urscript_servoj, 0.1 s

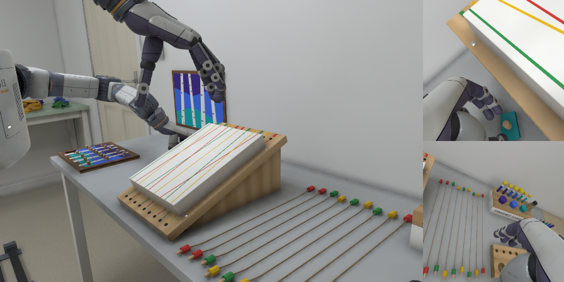R joints -2 115 18 111 102 -62 30, 490 -389 331, 0 0 -100, 100 0 0, 96, tips 15 -12 123, 21 106 124, 4 106 125, -13 107 122, -28 104 102. L joints 76 42 -90 113 41 -76 91, 560 128 52, 2 -12 -99, -98 -21 1, 26, tips 15 -26 124, 24 -67 125, 7 -68 126, -10 -41 66, -21 -39 60. Torso joints 617. Base. Camera 423 -898 397, 21 94 -27, 97 -24 -5
servoj([-0.0266, 2.0151, 0.3172, 1.9330, 1.7787, -1.0864, 0.5261]) # right
rq_move(0) # right
set_thumb([0.015, -0.012, 0.123]) # right
set_index([0.021, 0.106, 0.124]) # right
set_middle([0.004, 0.106, 0.125]) # right
set_ring([-0.013, 0.107, 0.122]) # right
set_little([-0.028, 0.104, 0.102]) # right
servoj([1.3334, 0.7386, -1.5739, 1.9651, 0.7070, -1.3334, 1.5930]) # left
rq_move(186) # left
set_thumb([0.015, -0.026, 0.124]) # left
set_index([0.024, -0.067, 0.125]) # left
set_middle([0.007, -0.068, 0.126]) # left
set_ring([-0.010, -0.041, 0.066]) # left
set_little([-0.021, -0.039, 0.060]) # left
set_torso([0.617])
set_base([0.000, 0.000, 0.0000])

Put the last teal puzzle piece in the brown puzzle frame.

servoj([-0.0251, 2.0138, 0.3169, 1.9338, 1.7790, -1.0866, 0.5266]) # right
servoj([1.3240, 0.7013, -1.5725, 1.9361, 0.6852, -1.3692, 1.6419]) # left
set_ring([-0.010, -0.041, 0.065]) # left
set_little([-0.021, -0.039, 0.059]) # left
